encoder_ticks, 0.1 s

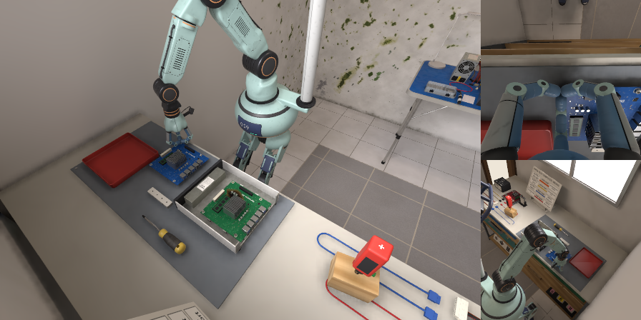R joints 16 23 118 5 30 -79, 388 -117 23, 0 0 -100, 51 86 0, 3, tips 0 -9 132, 8 4 132, -8 5 132. Torso joints 261. Base. Camera 823 570 703, -54 -44 -72, -61 79 -3
2229,2313,3394,2099,2395,1151,3,0,-9,132,8,4,132,-8,5,132,261,0,0,2048

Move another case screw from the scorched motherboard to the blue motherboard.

2229,2313,3393,2099,2395,1151,0,0,-7,131,6,3,131,-6,4,130,261,0,0,2048
